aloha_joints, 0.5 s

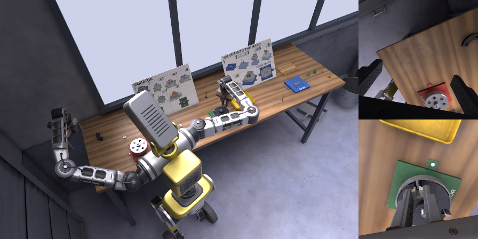R joints 88 121 -85 104 -88 93 60, 186 -588 91, -1 0 -100, -97 -23 0, 17. L joints 131 46 -113 78 -65 104 -114, 471 308 286, 0 0 -100, 61 -80 0, 110. Torso joints 346. Base. Camera -576 327 1371, 53 -36 -77, -65 -75 -9
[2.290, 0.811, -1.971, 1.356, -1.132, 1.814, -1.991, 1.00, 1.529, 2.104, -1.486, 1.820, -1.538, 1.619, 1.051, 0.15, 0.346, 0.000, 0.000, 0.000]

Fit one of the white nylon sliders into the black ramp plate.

[2.290, 0.810, -1.971, 1.356, -1.131, 1.814, -1.991, 1.00, 1.524, 2.106, -1.516, 1.817, -1.544, 1.585, 1.046, 0.00, 0.346, 0.000, 0.000, 0.000]
